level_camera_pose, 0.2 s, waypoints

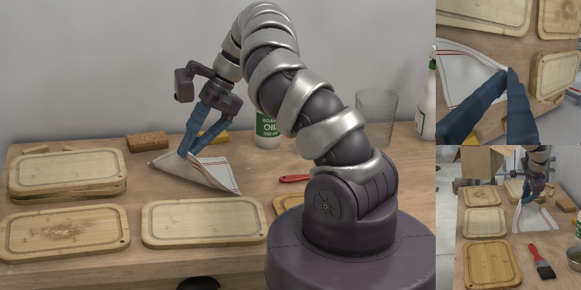R -81 843 1613, -46 87 -18, -81 -49 -31, 2. Camera 938, 0 45 89, 100 0 0
R480711653454587482419451469002

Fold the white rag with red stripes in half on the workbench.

R485709657450586489416449483000
